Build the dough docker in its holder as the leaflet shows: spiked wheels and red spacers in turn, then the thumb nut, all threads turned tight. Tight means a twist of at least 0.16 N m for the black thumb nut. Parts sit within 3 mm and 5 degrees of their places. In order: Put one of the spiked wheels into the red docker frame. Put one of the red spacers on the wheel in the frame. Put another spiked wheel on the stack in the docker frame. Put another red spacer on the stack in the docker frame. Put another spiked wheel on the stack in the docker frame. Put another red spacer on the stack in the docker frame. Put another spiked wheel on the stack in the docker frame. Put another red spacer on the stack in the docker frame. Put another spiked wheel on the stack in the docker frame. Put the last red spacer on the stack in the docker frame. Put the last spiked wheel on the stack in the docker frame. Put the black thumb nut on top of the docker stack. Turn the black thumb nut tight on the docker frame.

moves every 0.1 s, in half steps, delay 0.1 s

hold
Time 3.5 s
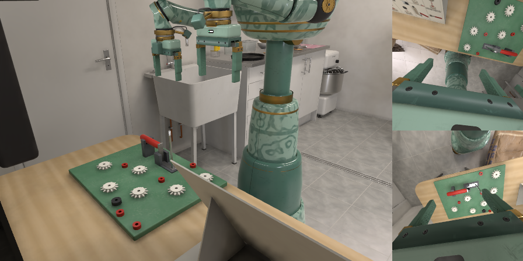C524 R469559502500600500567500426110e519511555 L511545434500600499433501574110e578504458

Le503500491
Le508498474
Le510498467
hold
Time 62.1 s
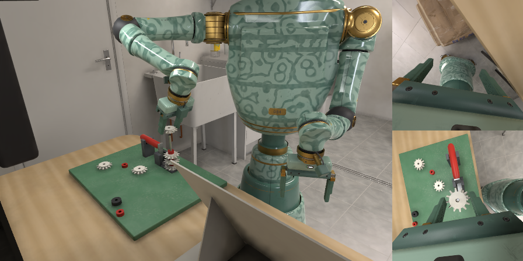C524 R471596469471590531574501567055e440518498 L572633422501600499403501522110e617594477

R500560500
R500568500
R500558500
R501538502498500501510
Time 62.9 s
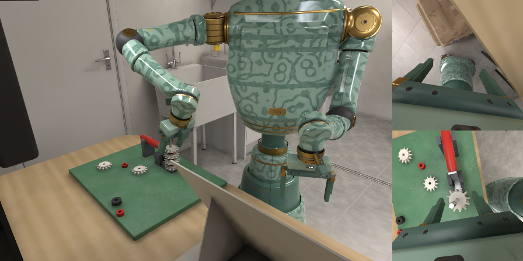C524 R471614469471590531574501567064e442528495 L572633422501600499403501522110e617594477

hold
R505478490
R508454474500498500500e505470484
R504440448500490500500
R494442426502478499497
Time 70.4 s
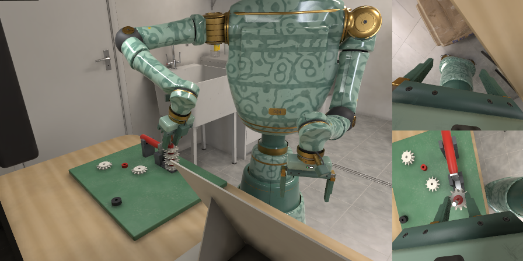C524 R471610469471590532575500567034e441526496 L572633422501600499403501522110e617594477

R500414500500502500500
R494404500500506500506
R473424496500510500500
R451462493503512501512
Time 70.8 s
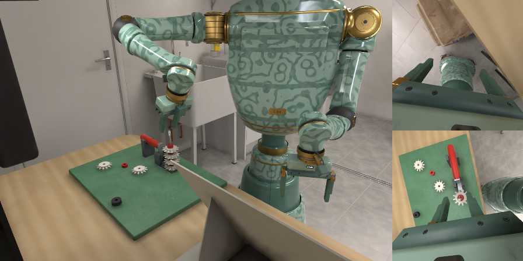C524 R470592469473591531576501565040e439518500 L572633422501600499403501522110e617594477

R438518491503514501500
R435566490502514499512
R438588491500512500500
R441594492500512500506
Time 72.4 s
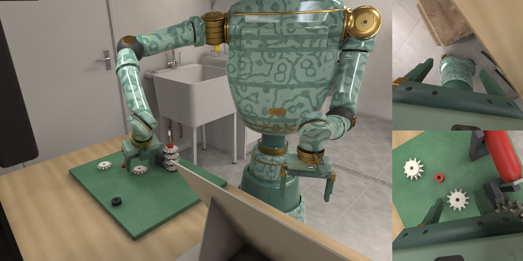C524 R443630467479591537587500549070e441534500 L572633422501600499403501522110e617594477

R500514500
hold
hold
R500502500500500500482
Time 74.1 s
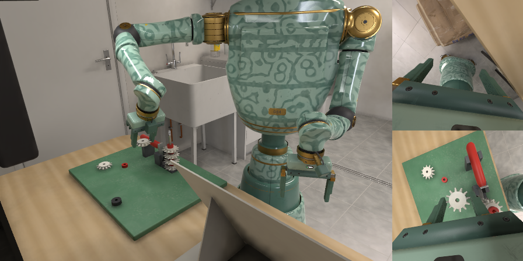C524 R450604467475591533581501559055e437524508 L572633422501600499403501522110e617594477

R568434509502486499500
R573458509502488499500
R573482509503492501500
R558498508
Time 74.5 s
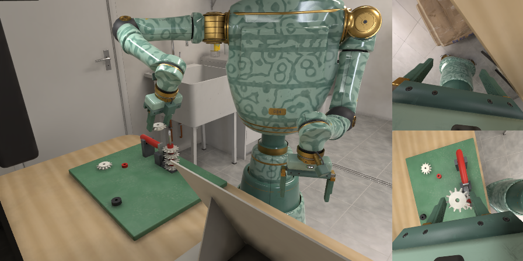C524 R464592469472591531575501566055e438519506 L572633422501600499403501522110e617594477

R537504504
R520504504499500498500
R507502502
hold
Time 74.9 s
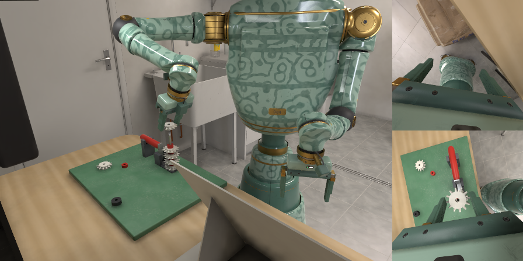C524 R471593470471591531574501567055e439518500 L572633422501600499403501522110e617594477

hold
R502502499
R501506497
R499510498
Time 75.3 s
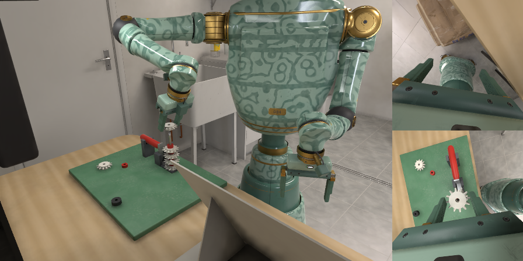C524 R471594469471591531574500567055e440519500 L572633422501600499403501522110e617594477

R500514500
R500522500
R501530502
R500540500
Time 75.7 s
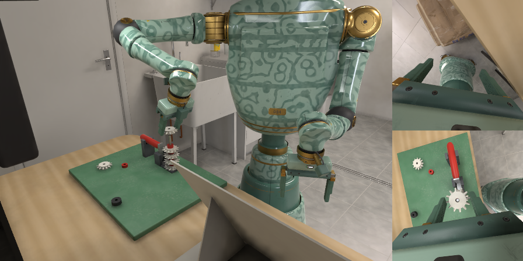C524 R471598469471591531574500567055e440520499 L572633422501600499403501522110e617594477

R500548500
R501544502
R501532502499500498510e504510492
R501514502499500498509
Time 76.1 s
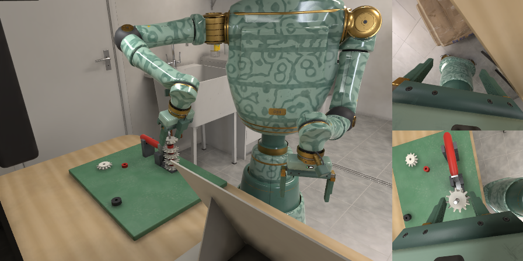C524 R471607469471591531574500567055e441525497 L572633422501600499403501522110e617594477

hold
hold
R500500500
hold
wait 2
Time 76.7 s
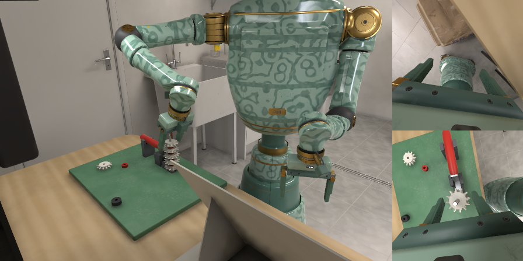C524 R471608469472591531574500567064e441525497 L572633422501600499403501522110e617594477

R500476500
R496452501
R476436504
R454440507501500502495
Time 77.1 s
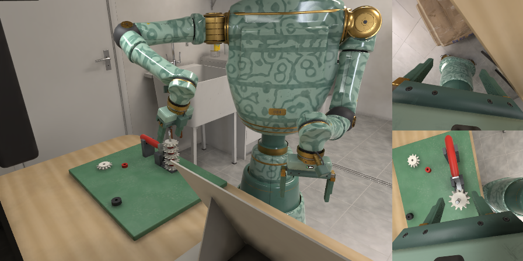C524 R469600470472591531574500567064e439521501 L572633422501600499403501522110e617594477

R431478508
R417524511501502502490
R411550513
R413558512501500502492
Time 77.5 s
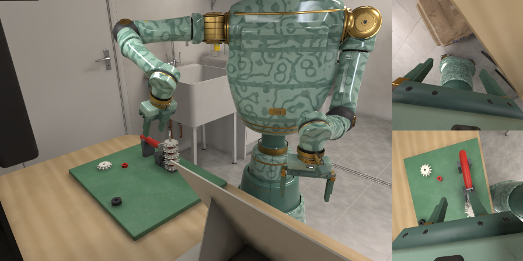C524 R453602472472591531575500566051e436522512 L572633422501600499403501522110e617594477

R417560511
R420562512500500500497
R422566513
R429568513
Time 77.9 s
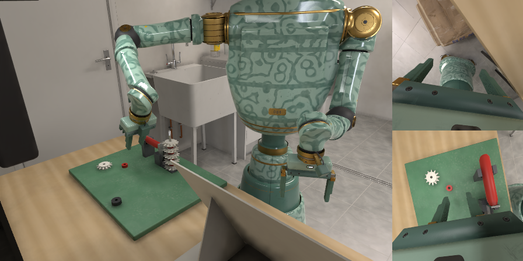C524 R437613474472591532575500566040e436526515 L572633422501600499403501522110e617594477

R449560513
R470546510
R485526507
hold
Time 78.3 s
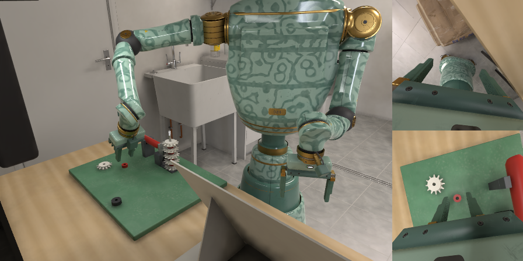C524 R428625476472591532575500566040e436530515 L572633422501600499403501522110e617594477

hold
hold
R499516498
R499532496
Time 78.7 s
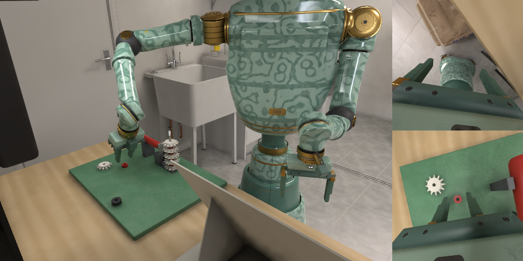C524 R427625476472591531575501566040e436530515 L572633422501600499403501522110e617594477

R499536496
R501526497
R503514501500500500500
R501504502
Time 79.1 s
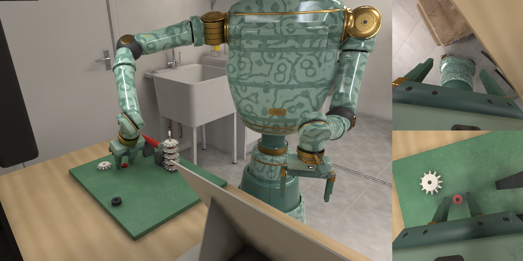C524 R427632476472591532575500566040e437533511 L572633422501600499403501522110e617594477

hold
R501502502500500500477
hold
hold
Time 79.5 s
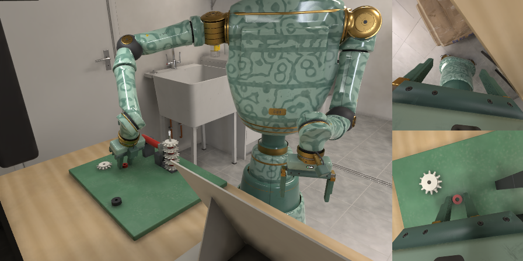C524 R427632476472591532575500566020e438534511 L572633422501600499403501522110e617594477

hold
R500500500
R502484499
R508460499e494476508
R523434499e492466520
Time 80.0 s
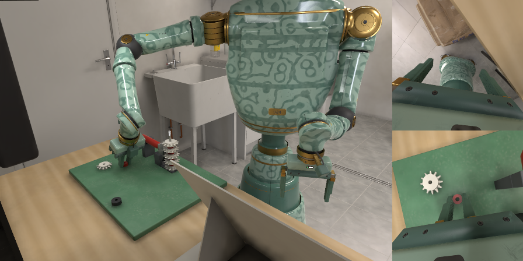C524 R428630475472591531575500566021e437533511 L572633422501600499403501522110e617594477

R540420495
R554416492
R566416490
R573418490
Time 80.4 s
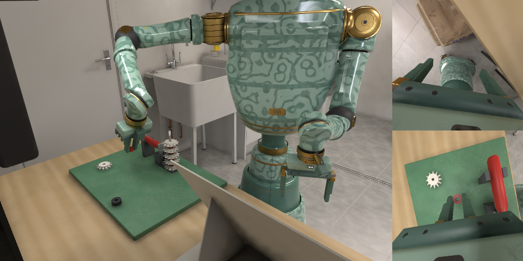C524 R439611474472591531575501567021e436525516 L572633422501600499403501522110e617594477

R577422489
R581428490
R587436488
R589454487
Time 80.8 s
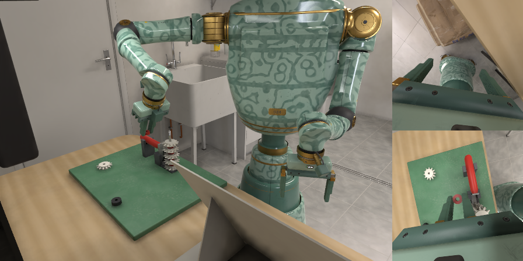C524 R454597472472591531575500567021e436522514 L572633422501600499403501522110e617594477

R587472488500498500500
R567490492500498500500
R545502496
R523506499
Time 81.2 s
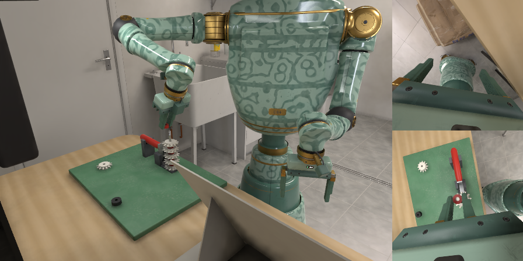C524 R469593470471590531574501567021e439518502 L572633422501600499403501522110e617594477

R508502499
R502500499
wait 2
R502502499
R501506497
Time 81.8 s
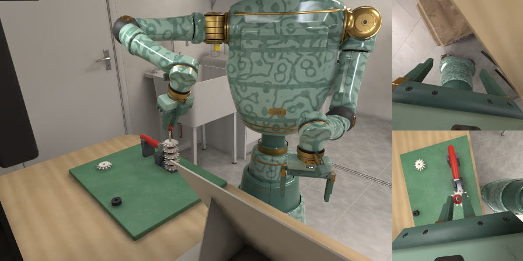C524 R471593469471591531574500567021e440519500 L572633422501600499403501522110e617594477

R501510497
R502512499
R501516502
R501520502
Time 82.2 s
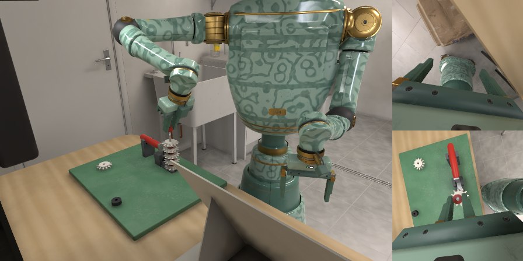C524 R472596469471591531574500567021e440520498 L572633422501600499403501522110e617594477

R500530500
R500538500
R500532500
R501522502500500500513
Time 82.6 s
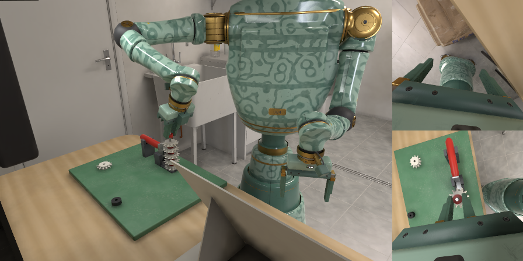C524 R471603469471590532574500567021e441524497 L572633422501600499403501522110e617595477

R501512502
hold
hold
hold
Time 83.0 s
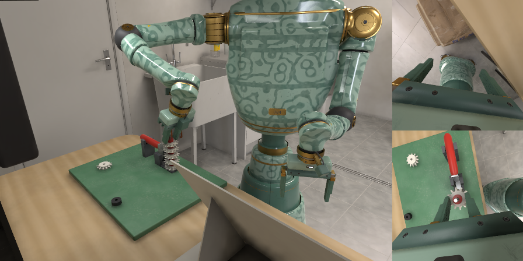C524 R471605469471590532574500567034e441525497 L572633422501600499403501522110e617594477

hold
R506478494
R509454484
R501432477500502500500
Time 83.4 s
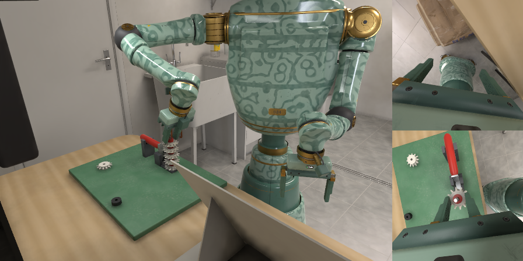C524 R472603468471590532574500567034e441524496 L572633422501600499403501522110e617595477

R482428477
R448464490500504500500
R418510506500504500508
R403538518500506500500
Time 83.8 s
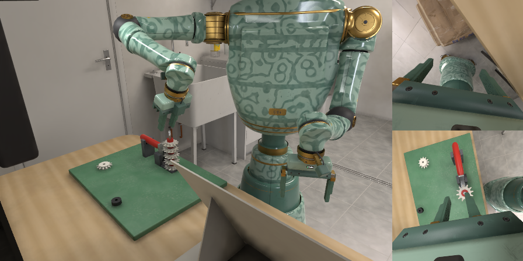C524 R465592464472591532575500566038e439519502 L572633422501600499403501522110e617594477

R403544520500506500510
R408546520500506500500
R408548520501506502509
R408548520501506502500
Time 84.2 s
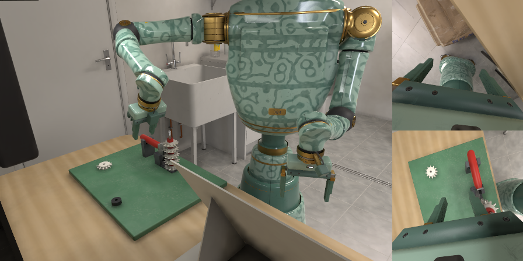C524 R447600468474591533578499563052e436523511 L572633422501600499403501522110e617595477

R407548518498506501508
R407548518498504501500
R408550520498504501500e500512506
R412554521e501512497
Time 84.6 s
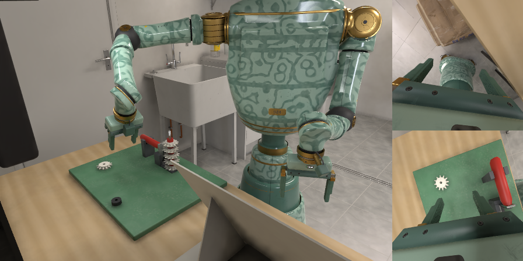C524 R428611472476591534581499559069e436526516 L572633422501600499403501522110e617595477

R418558521500502500500e504518486
R441554518
R465544514499500503500
R484526509
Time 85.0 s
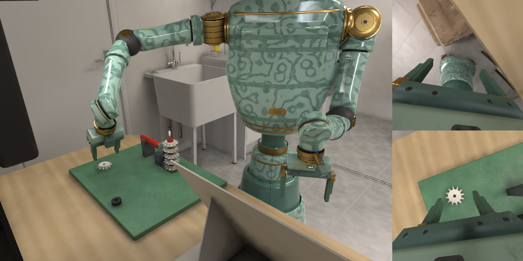C524 R411622476477591535582499557069e437530513 L572633422501600499403501522110e617594477

R495508504
hold
hold
R499516496
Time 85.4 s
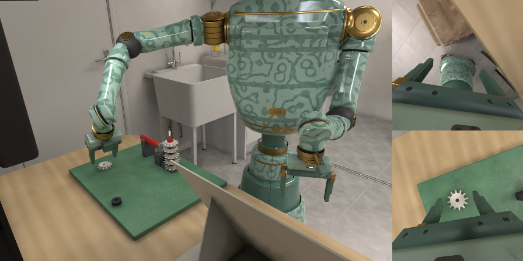C524 R409625477476591535582500557069e437531513 L572633422501600499403501522110e617594477

R497530492
R498532494
R499524498
R501512502
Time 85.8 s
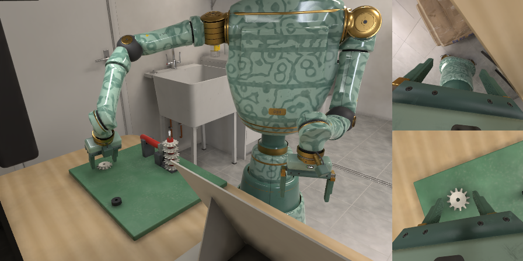C524 R408630476476591535582500557069e438534509 L572633422501600499403501522110e617594477

hold
hold
R500502500500500500484
hold
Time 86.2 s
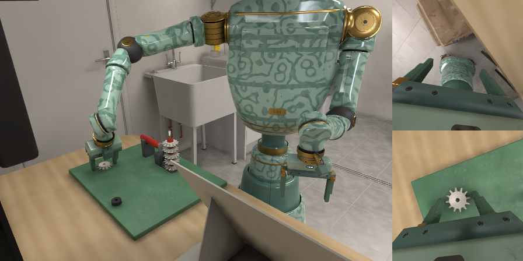C524 R408632476476591534582500557069e438535509 L572633422501600499403501522110e617594477

R500502500
hold
R501498502500500500496
R504482501
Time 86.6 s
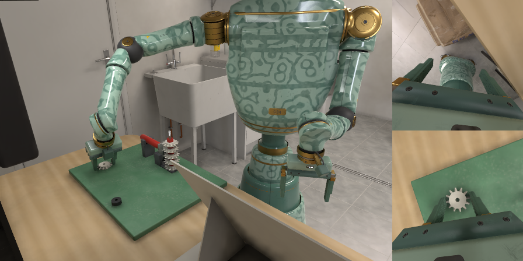C524 R409632476476591535582500557055e438535509 L572633422501600499403501522110e617594477

R512458498
R531436498
R554424497500498500500
R573422492500496500500
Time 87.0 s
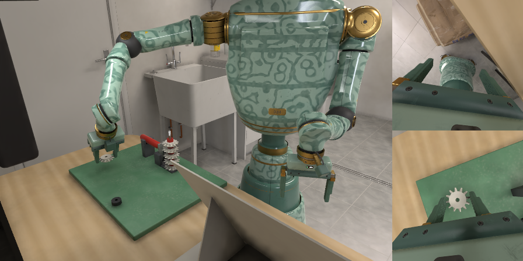C524 R413622476475591534582501558055e437531513 L572633422501600499403501522110e617594477

R585428490502496499500
R590434491502494499500
R594438492502492499500
R596440491502492499500e500480487
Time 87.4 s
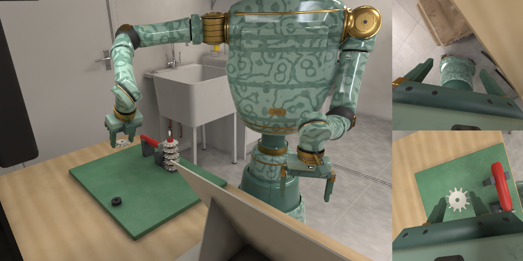C524 R434606473473591532578501562055e435525519 L572633422501600499403501522110e617594477

R596440491502494499500e501480478
R598444490502494499500e504480467
R601452492502494499500e508480453
R601466492e512482441
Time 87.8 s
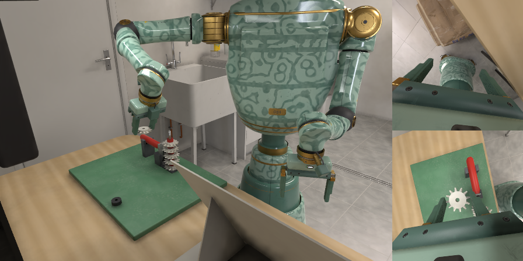C524 R452595471472591531575501566055e436522515 L572633422501600499403501522110e617594477

R594482492500496500500e515482436
R573498492e516490442
R549506496501500497500
R525504498
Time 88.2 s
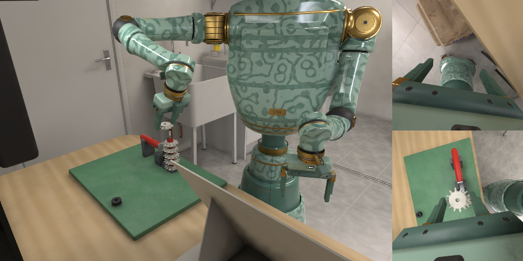C524 R470593470471591531574501567055e439518501 L572633422501600499403501522110e617595477

R509502501
hold
hold
R499502498
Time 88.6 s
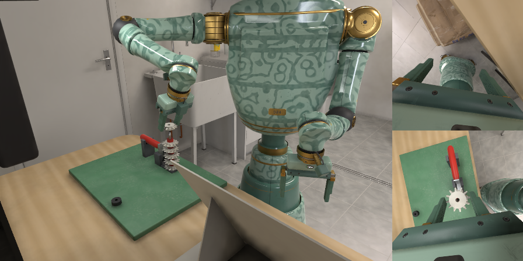C524 R471593470472591531574500567055e439519500 L572633422501600499403501522110e617595477

R501506497
R501510497
R500514500
R500522500
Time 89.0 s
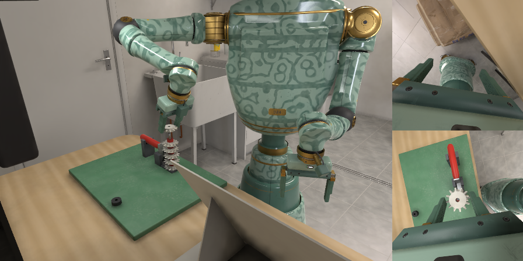C524 R471595469472591531574500567055e440519500 L572633422501600499403501522110e617595477

R501530502
R501530502
R500526500500500500510
R500514500498500501509
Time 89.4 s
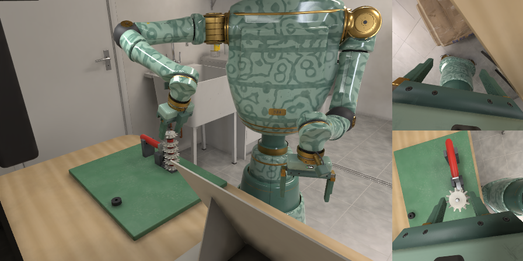C524 R471601469472591531574500567056e440522499 L572633422501600499403501522110e617595477

hold
hold
hold
hold
R500478494
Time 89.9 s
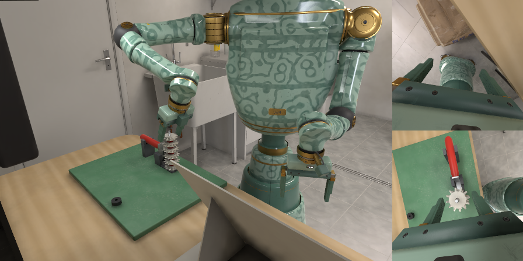C524 R471602469471591531574501567064e440523498 L572633422501600499403501522110e617595477

R499460484
R484460459497498497500
R466474437496494493497
R453502427491492491500
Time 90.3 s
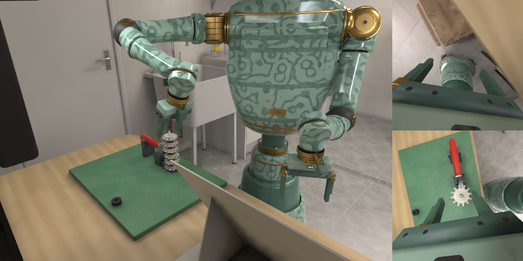C524 R470596465472591530574501568064e440520498 L572633422501600499403501522110e617595477

R447528425487488487496
R446544425484486484500
R446546427482484483495
R444548428481484481500
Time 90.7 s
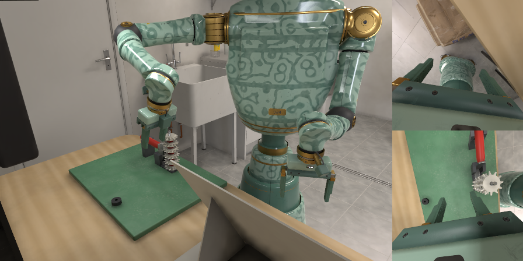C524 R457601447481596519567499574052e440526498 L572633422501600499403501522110e617595477

R445548430483484480495
R445548430484486482500
R446550432486486484500
R447554437487488485500
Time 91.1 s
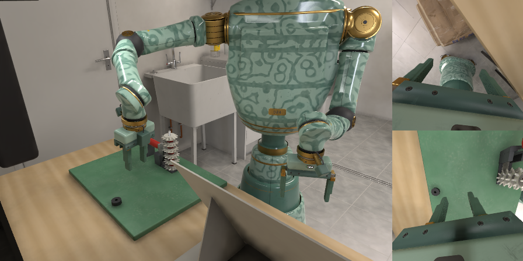C524 R447610434492599508560499580047e442531496 L572633422501600499403501522110e617595477

R452558444489492487500
R462554462
R475546481496498499500
R487526494
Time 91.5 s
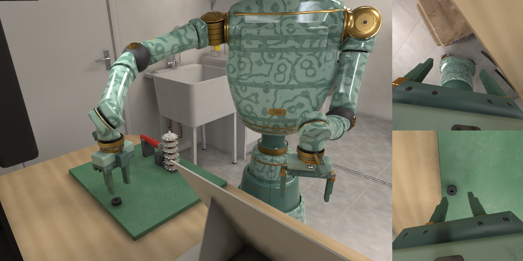C524 R437621422501600502555498583047e448540487 L572633422501600499403501522110e617595477

hold
hold
hold
R497518499
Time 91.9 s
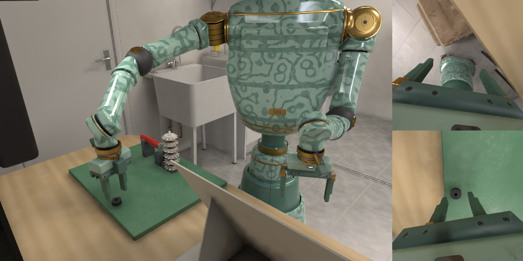C524 R435625421500600500555500584047e450542486 L572633422501600499403501522110e617595477

R495534497
R497536497
R499526498498500501476
R502514499
